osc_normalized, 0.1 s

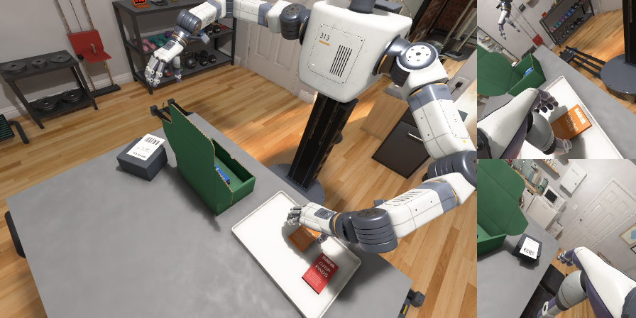R 553 -402 212, 26 5 -97, 95 17 26, 96, tips 15 -12 123, 21 106 124, 4 106 125, -13 107 122, -28 104 102. L 542 285 50, 0 -2 -100, 10 100 -2, 70, tips 15 -4 125, 21 -89 126, 4 -89 125, -13 -90 122, -28 -92 108. Base. Camera 930 329 655, -51 -45 -73, -72 69 8

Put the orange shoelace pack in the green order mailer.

[0.000, 0.000, 0.000, 0.000, 0.000, 0.000, -1.00, 0.000, 0.000, 0.000, 0.000, 0.000, 0.000, 0.000, 0.000, 0.000, 0.000, 0.000, 0.000, 0.000, 0.000, 0.000, 0.001, 0.001, -0.037, 0.000, 0.000, 0.000, -0.46, 0.000, 0.000, 0.000, 0.000, 0.000, 0.000, 0.000, 0.000, 0.000, 0.000, 0.000, 0.000, 0.000, 0.000, 0.000, 0.000, 0.000, 0.000]
